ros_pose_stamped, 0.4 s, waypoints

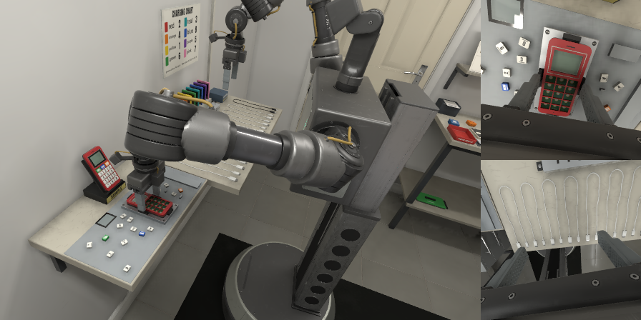R 421 -179 277, 0 0 -100, 0 -100 0, 110. L 526 265 38, 0 0 -100, -11 -99 0, 64. Base. Camera 208 790 645, 10 -80 -59, -97 -22 14
right_pose: {position: {x: 0.4214, y: -0.1786, z: 0.2767}, orientation: {x: -1.000, y: 0.000, z: 0.000, w: 0.000}}
right_gripper: {position: 0.1100}
left_pose: {position: {x: 0.5255, y: 0.2655, z: 0.0385}, orientation: {x: -0.998, y: 0.057, z: -0.001, w: 0.001}}
left_gripper: {position: 0.0637}
base: {forward: 0.0000, left: 0.0000, turn_left: 0.000}

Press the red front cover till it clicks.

right_pose: {position: {x: 0.4212, y: -0.1782, z: 0.2765}, orientation: {x: -1.000, y: 0.000, z: 0.000, w: 0.000}}
left_pose: {position: {x: 0.5272, y: 0.2824, z: 0.0407}, orientation: {x: -0.999, y: 0.052, z: -0.002, w: 0.000}}
base: {forward: 0.0001, left: 0.0000, turn_left: 0.000}
